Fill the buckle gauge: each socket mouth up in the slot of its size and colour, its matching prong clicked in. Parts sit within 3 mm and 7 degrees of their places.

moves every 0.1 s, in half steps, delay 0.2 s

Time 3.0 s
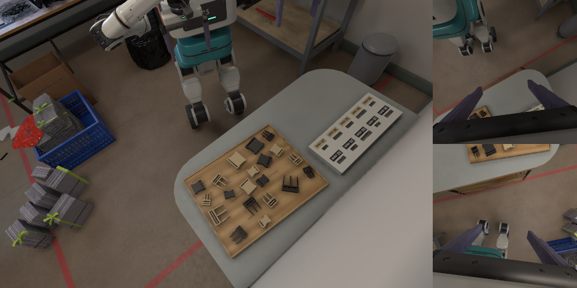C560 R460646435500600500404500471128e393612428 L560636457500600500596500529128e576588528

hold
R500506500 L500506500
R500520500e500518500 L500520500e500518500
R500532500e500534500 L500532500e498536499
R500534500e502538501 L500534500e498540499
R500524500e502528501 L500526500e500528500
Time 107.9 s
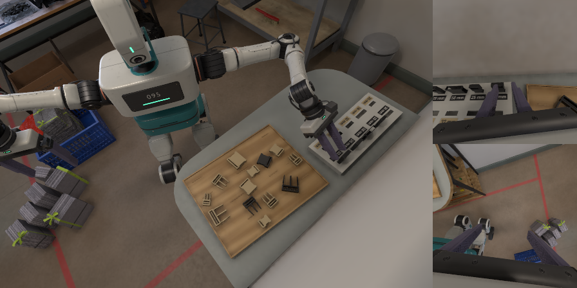C560 R353653323500600500403500477128e300620365 L586688339553570452432500426035e555655445

L452498465515472521500
L454500465512472523500
L454502465511474524500e486450416
L452502465511474524500
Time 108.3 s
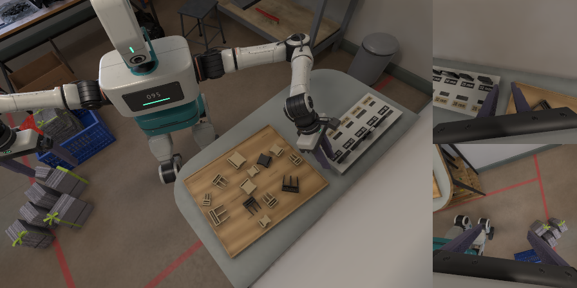C560 R353653323500600500403500477128e300620365 L577687333549582470447500415035e558641424

L453502463510474524500
L455504463507474525500
L454504465504472526500
L454504465504472526500
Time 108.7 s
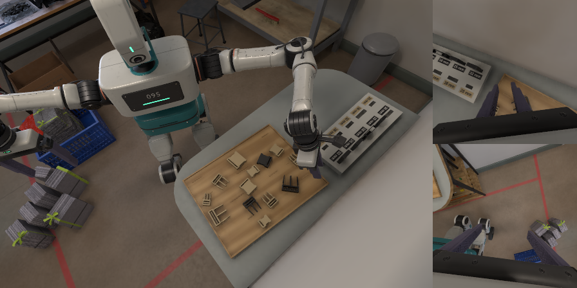C560 R353653323500600500403500477128e300620365 L566688324536592489468501405035e554632406

L455504463504474526500
L455504463502474527500
L455504463500472526500
L454506465500472526500
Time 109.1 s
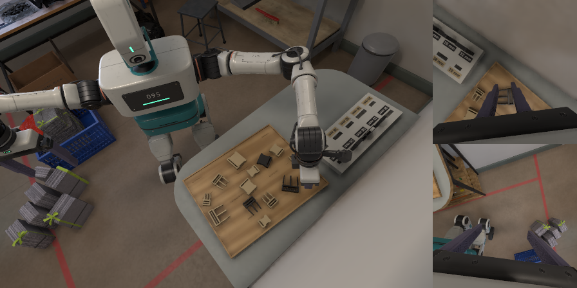C560 R353653323500600500403500477128e300620365 L555688316519598498489501401035e548630392

L455506463498474525500
L457508464495474526500
L455506463494472526500
L455508463494472526500
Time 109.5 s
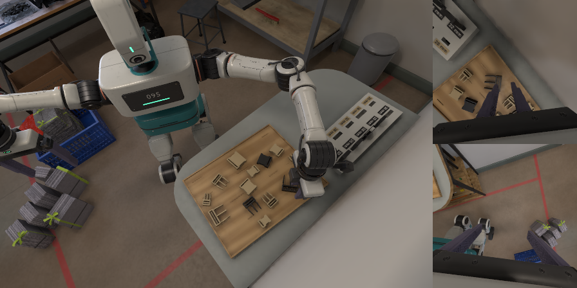C560 R353653323500600500403500477128e300620365 L546689310501600501507501400035e543632383

L454508465492472525500
L456508466492472525500
L457510464490474524500
L457512464488474523500
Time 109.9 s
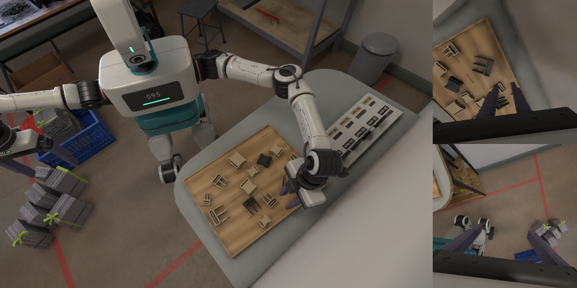C560 R353653323500600500403500477128e300620365 L535691301480598494531500405035e542635379

L458514467488474523500e515514521
L462512471487476521500
L471512477489480517500
L482514486493486512500
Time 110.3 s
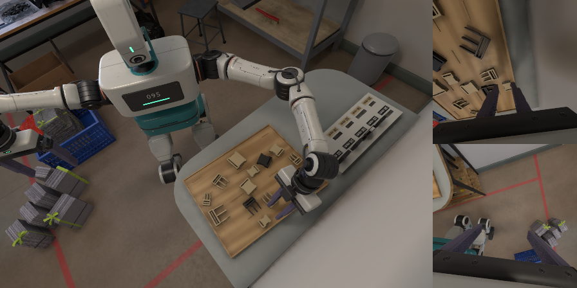C560 R353653323500600500403500477128e300620365 L525694293466592481549500413035e544639381

L491512492495492507500
L495508496497496503500
hold
hold
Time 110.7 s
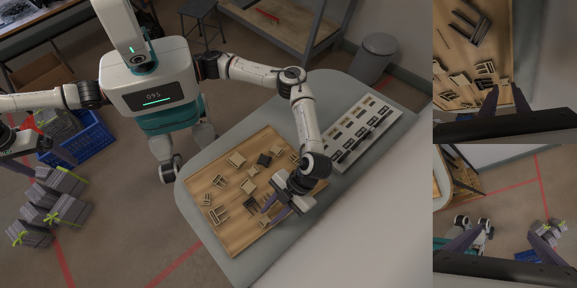C560 R353653323500600500403500477128e300620365 L521697290460587471559500419035e546641384

hold
L500510500
L500520500
L500526500
